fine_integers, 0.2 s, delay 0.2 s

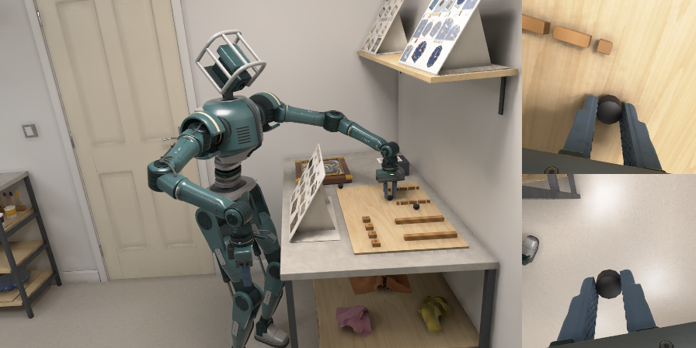R 439 -525 91, 0 0 -100, 59 -81 0, 23. L 585 335 31, 0 0 -100, -83 -56 0, 23. Base. Camera 1109 -1320 770, -56 76 -33, 82 56 -11
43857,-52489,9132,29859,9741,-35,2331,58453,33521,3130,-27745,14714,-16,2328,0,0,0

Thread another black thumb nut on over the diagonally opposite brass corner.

42110,-46522,10639,26709,16506,-20,1402,57496,34812,7895,-28279,13643,-11,1327,3,-7,0
